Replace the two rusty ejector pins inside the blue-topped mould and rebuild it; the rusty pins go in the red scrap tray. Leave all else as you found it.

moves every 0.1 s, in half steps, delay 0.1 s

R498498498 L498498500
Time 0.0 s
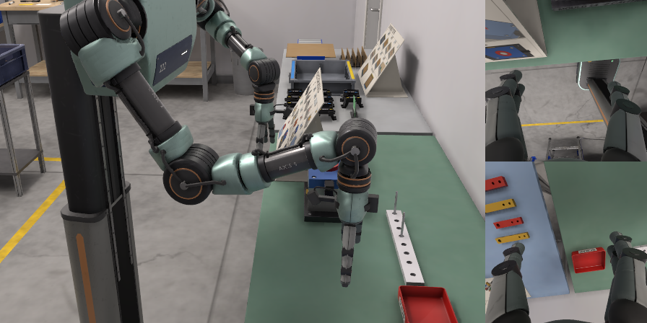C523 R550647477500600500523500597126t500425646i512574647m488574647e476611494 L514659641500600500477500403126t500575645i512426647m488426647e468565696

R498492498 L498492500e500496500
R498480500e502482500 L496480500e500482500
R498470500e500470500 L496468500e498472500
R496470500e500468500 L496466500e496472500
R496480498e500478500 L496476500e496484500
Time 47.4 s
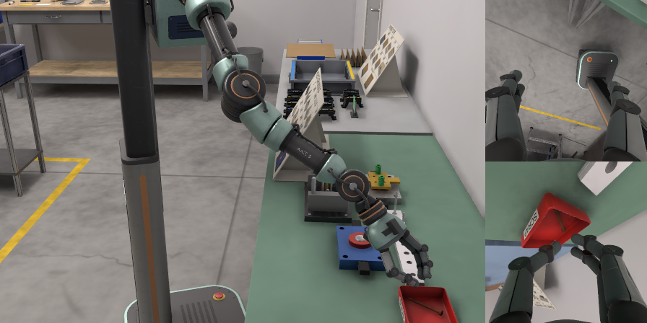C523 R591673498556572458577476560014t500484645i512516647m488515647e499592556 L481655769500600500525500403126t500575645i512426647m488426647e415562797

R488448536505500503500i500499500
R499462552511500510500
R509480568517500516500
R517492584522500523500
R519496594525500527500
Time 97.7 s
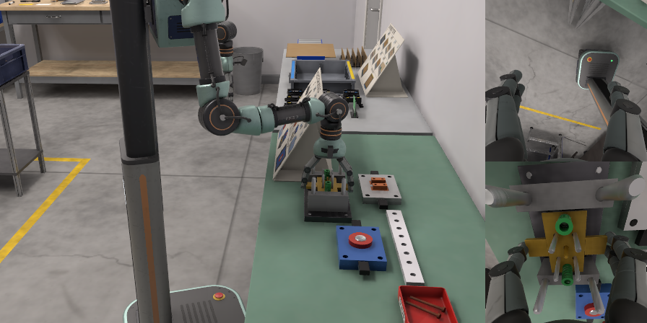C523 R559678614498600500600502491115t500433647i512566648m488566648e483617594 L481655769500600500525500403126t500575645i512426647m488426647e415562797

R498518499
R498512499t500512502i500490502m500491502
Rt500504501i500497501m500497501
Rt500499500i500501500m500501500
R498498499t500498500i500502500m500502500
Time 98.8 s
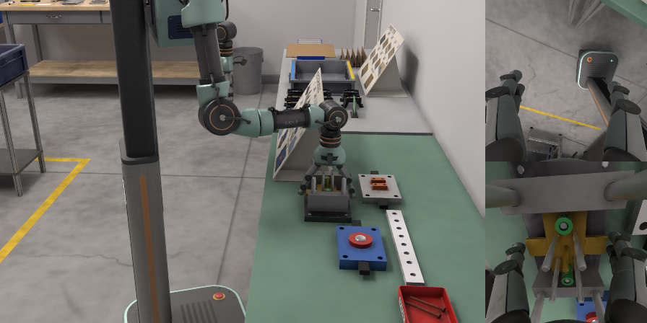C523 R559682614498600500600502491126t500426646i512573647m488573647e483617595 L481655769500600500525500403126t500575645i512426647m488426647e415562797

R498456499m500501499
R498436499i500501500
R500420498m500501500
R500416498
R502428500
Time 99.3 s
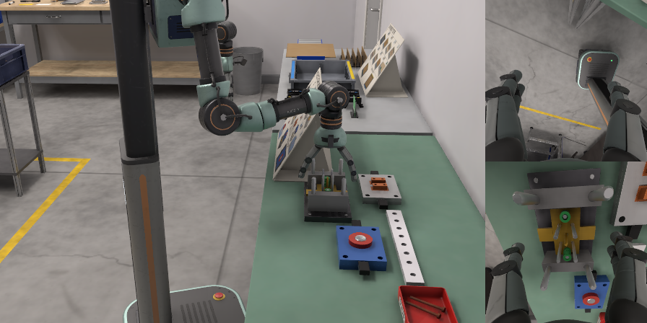C523 R559667614499600500600501491126t500425646i512574646m488574646e484616592 L481655769500600500525500403126t500575645i512426647m488426647e415562797

R509442504t500504500i500495500m500495500
R528464512t500505500
R546482519i500495500m500496500
R567494529t500503501i500498501m500498501
R581498535500500498500t500511503i500492502m500491502
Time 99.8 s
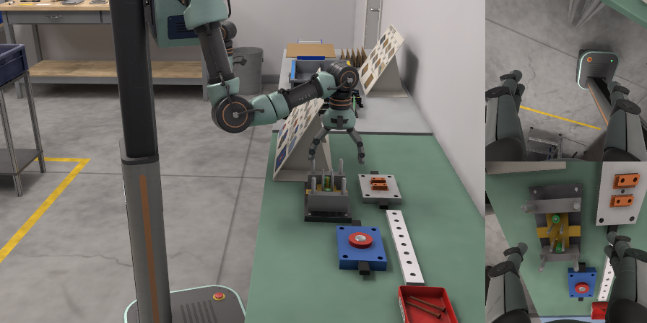C523 R567656617498600500600502491121t500430646i512568647m488569647e492615594 L481655769500600500525500403126t500575645i512426647m488426647e415562797

R590500539t500502501i500498501m500498501
R593502541501498498500t500507501i500493501m500494501
R588506538t500495497i500504498m500504498
R578516532
R564536525t500494498
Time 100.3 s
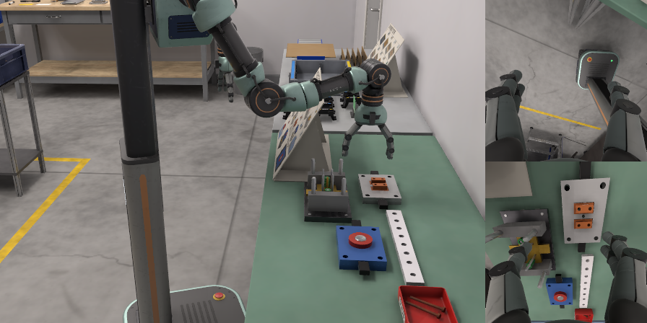C523 R591658628499600500600501492113t500435647i512565648m488565648e513610609 L481655769500600500525500403126t500575645i512426647m488426647e415562797

R546554519
R525562510
R511562503
R501548498
R497530497
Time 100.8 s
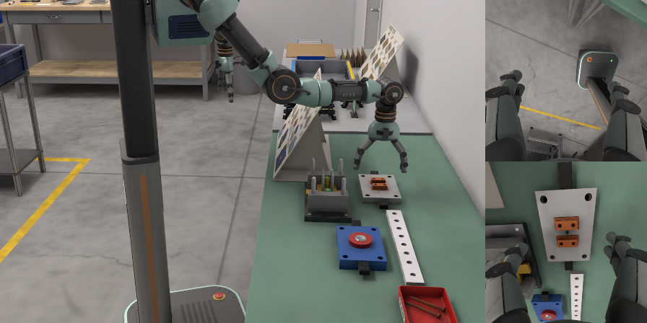C523 R600673632499600500600501492120t500430645i512568646m488568646e523603616 L481655769500600500525500403126t500575645i512426647m488426647e415562797

R498514499
R498504499500500498500
hold
hold
R500506498
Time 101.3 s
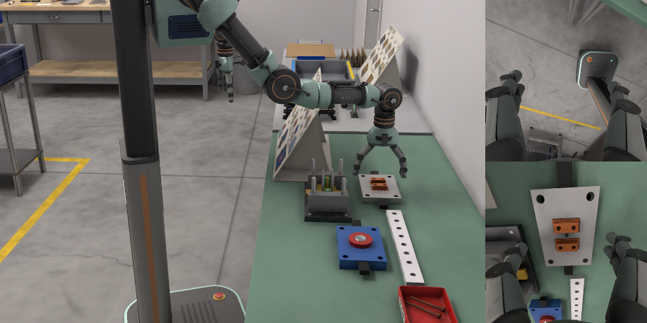C523 R600676632500600500600500492120t500430645i512568646m488568646e524602617 L481655769500600500525500403126t500575645i512426647m488426647e415562797

R500516498
R500532500
R500544500
R500544498
R498534499t500506500i500495500m500495500
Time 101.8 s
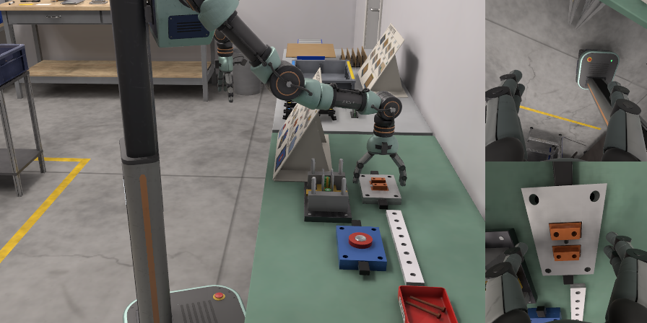C523 R601684632500600500600500492120t500430645i512568646m488568646e526600618 L481655769500600500525500403126t500575645i512426647m488426647e415562797

R498524499t500514500i500487500m500487500
R498516499i500487500m500487500
R498506499t500506500i500498500m500498500
Rt500511503i500491502m500491502
Rt500526504i500479503m500479503
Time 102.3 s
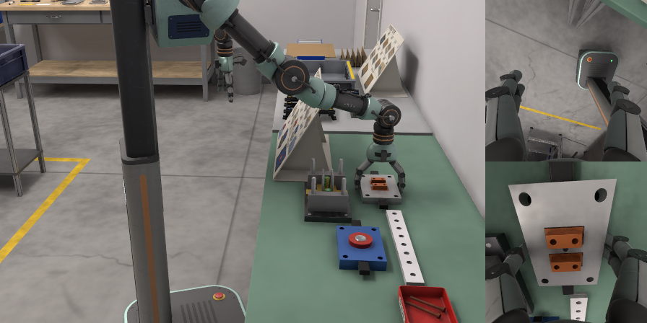C523 R601689633500600500600500492106t500438645i512561646m488561646e530597619 L481655769500600500525500403126t500575645i512426647m488426647e415562797

Rt500538500i500468501m500468501
Rt500538499
R495504497t500541497i500467499m500467499
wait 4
R495500497
R495494497
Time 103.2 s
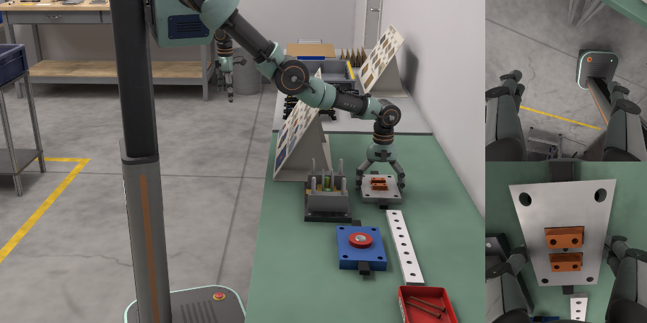C523 R601688633500600500600500492103t500439646i512559647m488559647e530597619 L481655769500600500525500403126t500575645i512426647m488426647e415562797

R497488497
R498476499
R498454499
R500428500
R500406498
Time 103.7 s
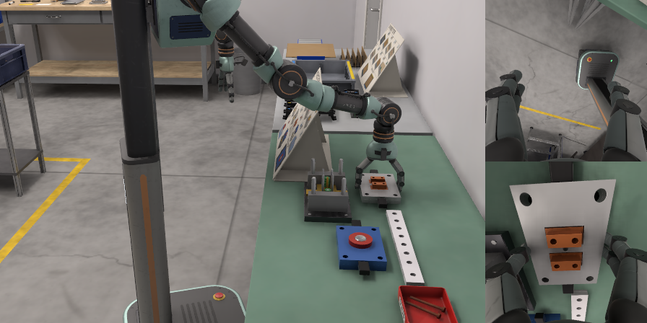C523 R600686632499600500600501492103t500439646i512559647m488559647e526600618 L482655769500600500525500403126t500575645i512426647m488426647e415562797

R495386497
R486386493
R472398486
R447426476
R431448470
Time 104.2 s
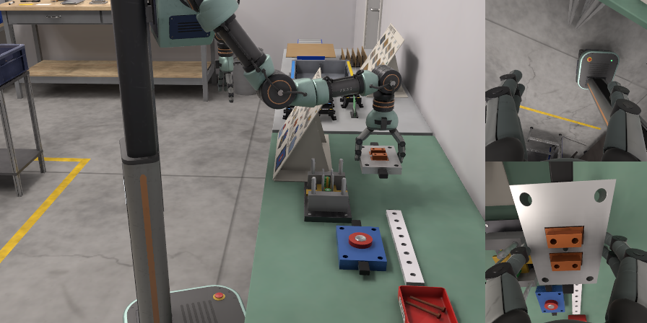C523 R597661631500600500600500492103t500439646i512559647m488559647e519606614 L481655769500600500525500403126t500575645i512426647m488426647e415562797

R412468462
R408482461
R403490458
R410492461
R417496463
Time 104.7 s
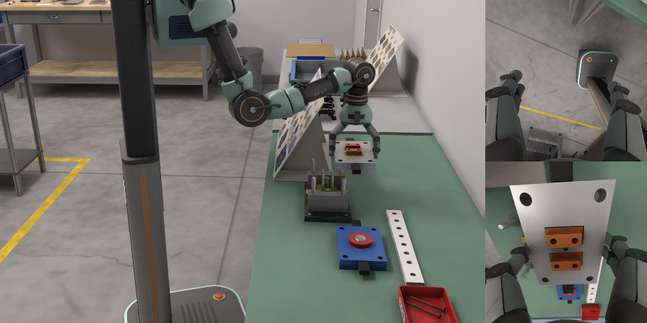C523 R575655621500600500600500492103t500439646i512559647m488559647e500614601 L481655769500600500525500403126t500575645i512426647m488426647e415562797

R431498470
R452496481
R470494489
R486492495
hold
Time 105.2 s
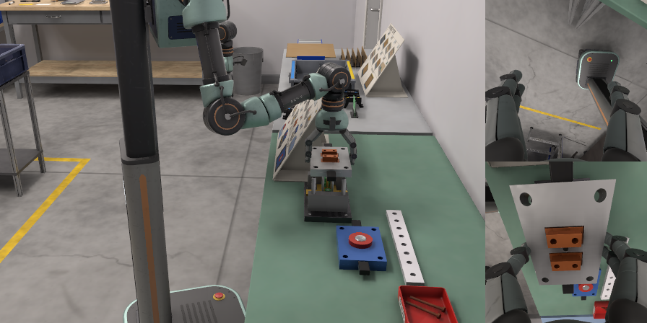C523 R559657614500600500600500492103t500439646i512559647m488559647e486615589 L481655769500600500525500403126t500575645i512426647m488426647e415562797

hold
hold
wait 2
R496490501
hold
R496490501
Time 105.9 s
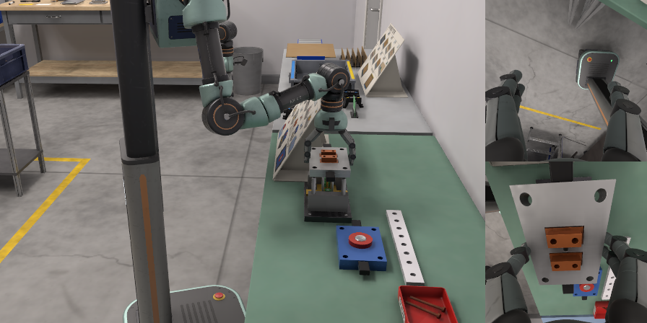C523 R559657614500600500600500492103t500439646i512559647m488559647e486615589 L481655769500600500525500403126t500575645i512426647m488426647e415562797

hold
hold
R498496499
R498502499
R496506501
R496506501500500500500
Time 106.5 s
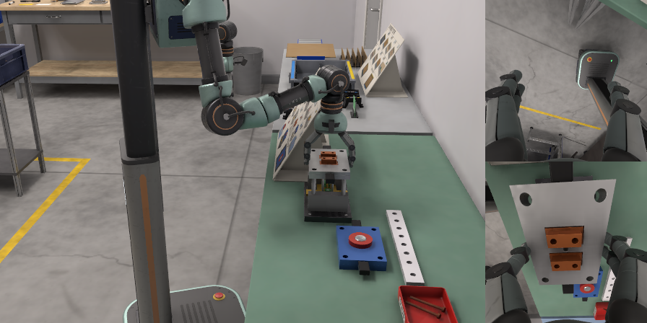C523 R559658614500600500600500492103t500439646i512559647m488559647e485615589 L481655769500600500525500403126t500575645i512426647m488426647e415562797

R498506500
R498506499
R498506499
R498506500
R498512500
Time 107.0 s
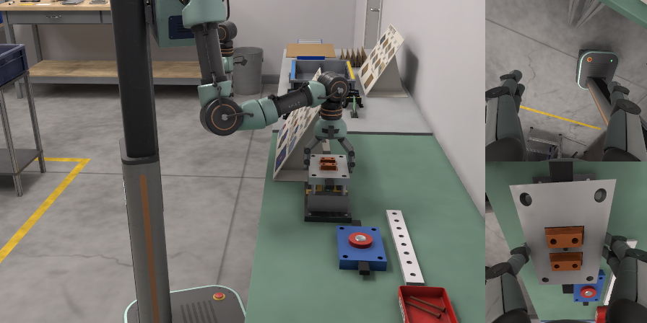C523 R559663614500600500600500492103t500439646i512559647m488559647e484616590 L481655769500600500525500403126t500575645i512426647m488426647e415562797

R496520501
R496522501
R496518499
R498510499
R498512499t500530501i500475501m500475501
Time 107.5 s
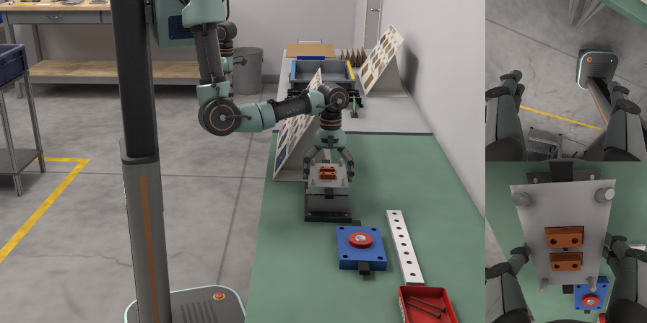C523 R559670614499600500600501492103t500439646i512559647m488559647e483616592 L481655769500600500525500403126t500575645i512426647m488426647e415562797

R498504500t500510501i500492501m500492501
Rt500499500i500501500m500501500
Rt500498500i500502500m500502500
Rt500497500i500503500m500503500
Rt500497500i500504500m500504500
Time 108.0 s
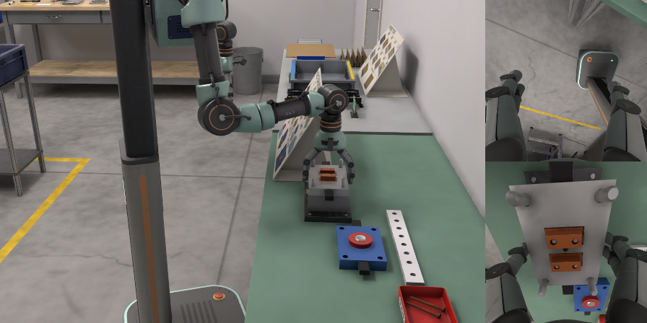C523 R559671614500600500600500492109t500436645i512562646m488562646e483617592 L481655769500600500525500403126t500575645i512426647m488426647e415562797

Rt500493500i500506500m500506500
Rt500496500
hold
R497496497
R498488499t500501500
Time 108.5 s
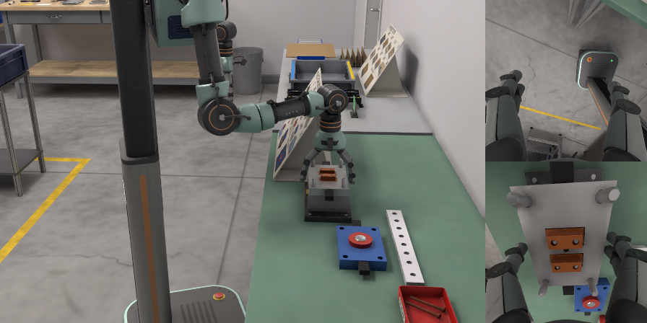C523 R559671615500600500600500492121t500430645i512568646m488568646e483617592 L481655769500600500525500403126t500575645i512426647m488426647e415562797

R498476499
R500458498
R500444498
R499446496
R499456494
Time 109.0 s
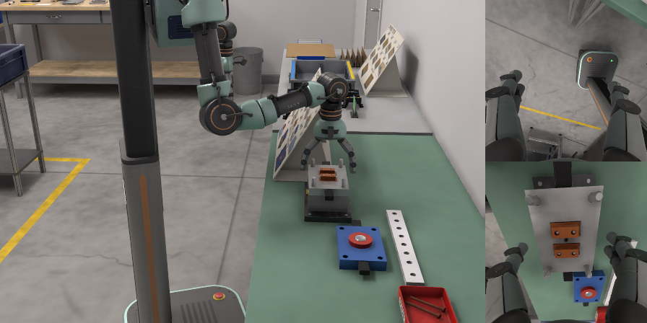C523 R559662615500600500600500492120t500431645i512568646m488568646e484616590 L481655769500600500525500403126t500575645i512426647m488426647e415562797

R501470479
R505482462
R508492440
R513496418
R515500405
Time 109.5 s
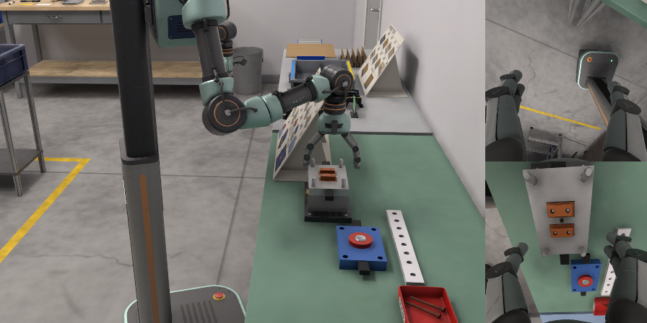C523 R560656605500600500600500492120t500431645i512568646m488568646e487612579 L481655769500600500525500403126t500575645i512426647m488426647e415562797

R518500399
R518500401
R516500399
R516498401
R518498399
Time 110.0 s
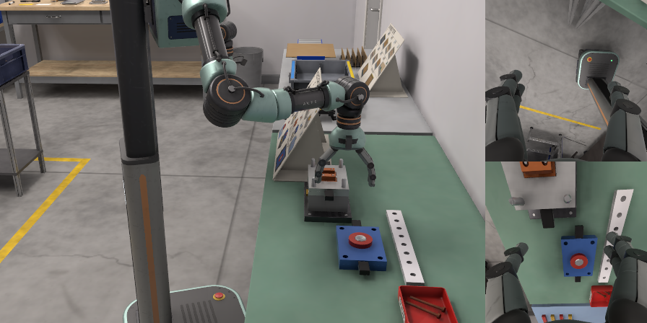C523 R565657578499600500600501492120t500431645i512568646m488568646e490594555 L481655769500600500525500403126t500575645i512426647m488426647e415562797

R516504399
R515514405
R512530423500500498500
R508546440
R503558464
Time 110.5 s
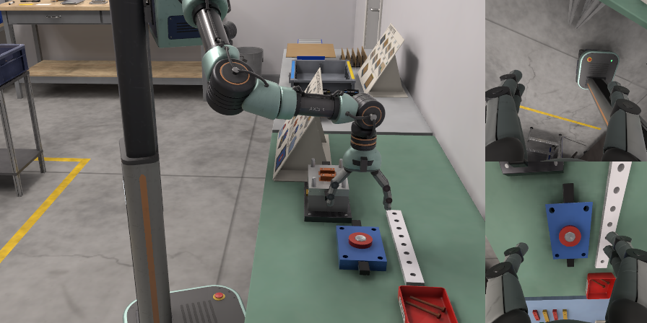C523 R570662554500600501600500492120t500431645i512568646m488568646e493584547 L481655769500600500525500403126t500575645i512426647m488426647e415562797

R502562483
R499546496
R498528500
hold
R498502499
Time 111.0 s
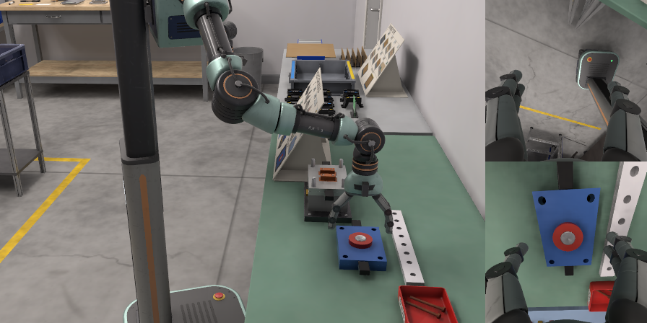C523 R571674550500600500600500492120t500431645i512568646m488568646e495592554 L481655769500600500525500403126t500575645i512426647m488426647e415562797

hold
hold
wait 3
R500496500
hold
hold
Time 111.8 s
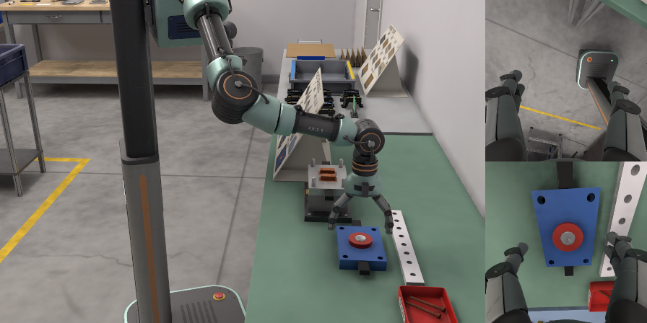C523 R571674550500600500600500492120t500431645i512568646m488568646e495592554 L481655769500600500525500403126t500575645i512426647m488426647e415562797

hold
R498508500
R500520500
R500538500
R500550500
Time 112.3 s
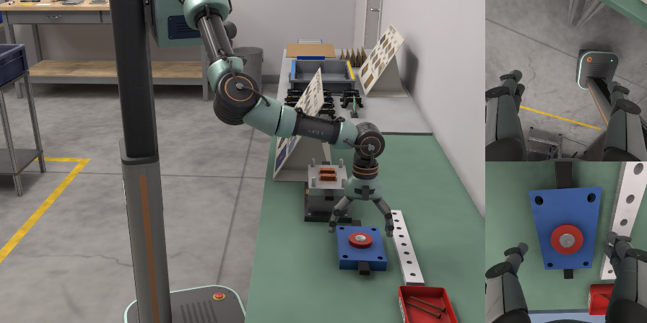C523 R571677550500600500600500492120t500431645i512568646m488568646e496594556 L481655769500600500525500403126t500575645i512426647m488426647e415562797

R498550500
R498538500t500504500i500495500m500495500
R498528499t500512500i500487500m500487500
R498518499i500488500m500488500
Rt500508500i500493500m500493500
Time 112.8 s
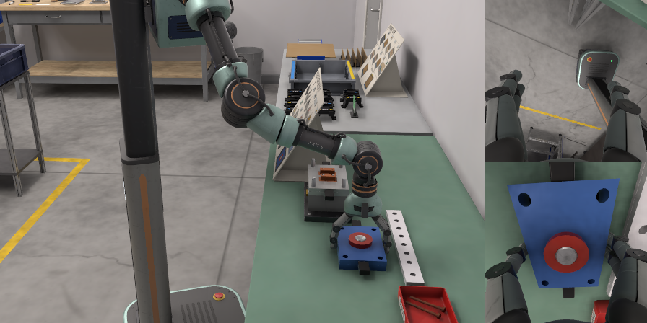C523 R572688550500600500600500492106t500437645i512561646m488561646e499599563 L481655769500600500525500403126t500575645i512426647m488426647e415562797

R496504501t500510503i500490502m500490502
Rt500525503i500478502m500478502
Rt500538500i500468501m500468501
Rt500538499i500469501
Rt500541497i500466499m500466499
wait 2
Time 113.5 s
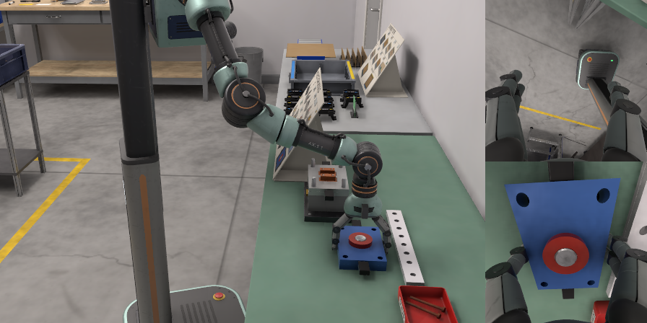C523 R572689550501600500600499492103t500439646i512559646m488559646e500599564 L481655769500600500525500403126t500575645i512426647m488426647e415562797

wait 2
R496498499
R496494499
R496486499499500502500
R496472501
R498448500
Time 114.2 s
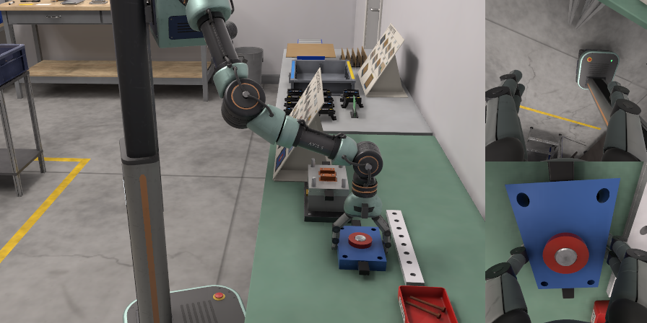C523 R571688550499600500600501492103t500439646i512559646m488559646e499599563 L482655769500600500525500403126t500575645i512426647m488426647e415562797

R500422502500500498500
R500390506
R496378517
R493390537
R486410559
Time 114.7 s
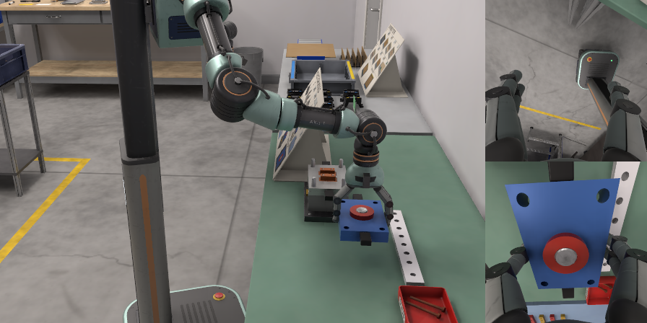C523 R571666552500600499600500492103t500439646i512559646m488559646e494590552 L481654769500600500525500403126t500575645i512426647m488426647e415562797

R483436581
R479454598
R477474607
R479486606
R478490609
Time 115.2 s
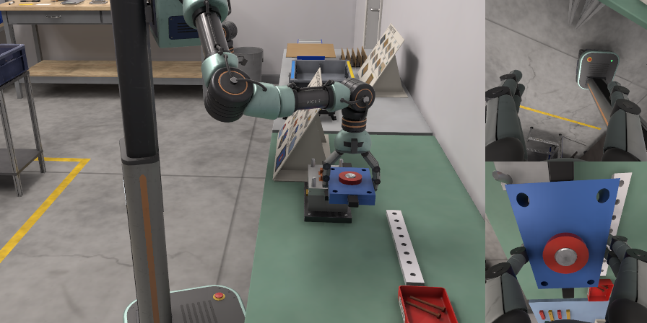C523 R567656576500600499600500492103t500439646i512559646m488559646e491589550 L481654769500600500525500403126t500575645i512426647m488426647e415562797

R477490607
R477490607
R477492605
R479492596
R482492583
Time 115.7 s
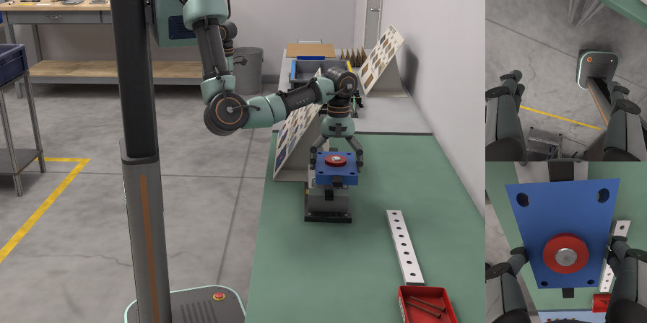C523 R561656604500600499600500492103t500439646i512559646m488559646e488609573 L481655769500600500525500403126t500575645i512426647m488426647e415562797

R487492555
R492492533
R495494512
R497492503
hold
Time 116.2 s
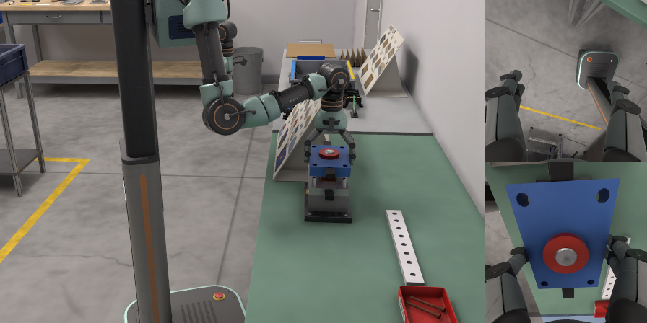C523 R559657615500600499600500492103t500439646i512559646m488559646e486616590 L481655769500600500525500403126t500575645i512426647m488426647e415562797

hold
R496490501
hold
R496490501
R496490501
hold
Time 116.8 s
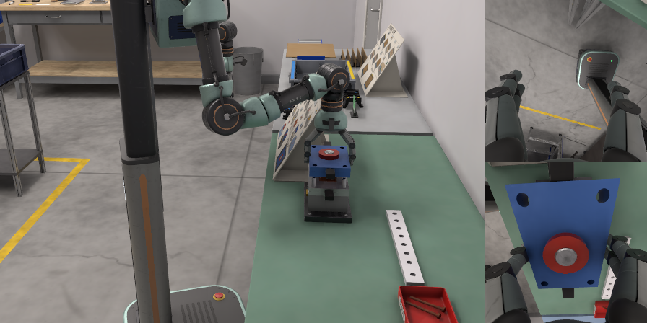C523 R559657615500600499600500492103t500439646i512559646m488559646e486616590 L481655769500600500525500403126t500575645i512426647m488426647e415562797

R496490501
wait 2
R496496499500500498500
R498502499
R498504499
R498504499
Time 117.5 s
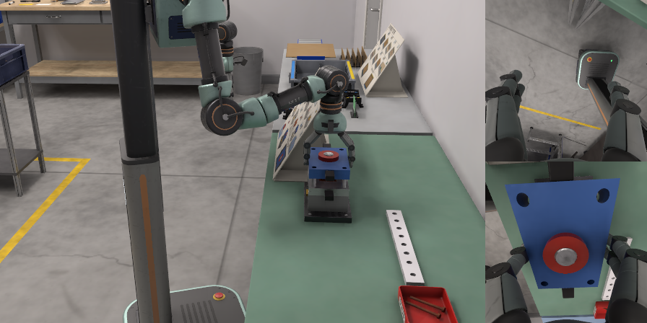C523 R559659615500600499600500492103t500439646i512559646m488559646e485616590 L481655769500600500525500403126t500575645i512426647m488426647e415562797

R496506499
R496508501
R498510500
R498512500
R498510499
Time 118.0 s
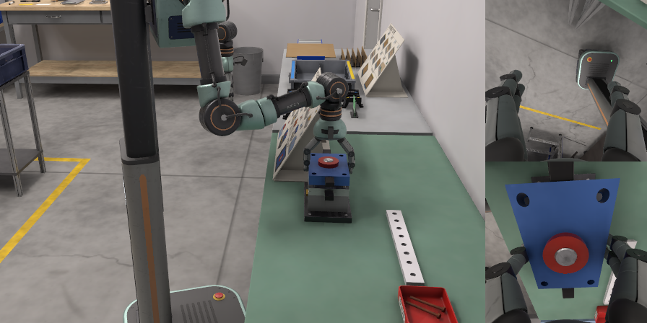C523 R559664615500600499600500492103t500439646i512559646m488559646e483616591 L481655769500600500525500403126t500575645i512426647m488426647e415562797

R498512499t500530500i500474501m500474501
Rt500510501i500491501m500491501
Rt500499500i500501500m500501500
Rt500498500i500502500m500502500
Rt500497500i500503500m500503500
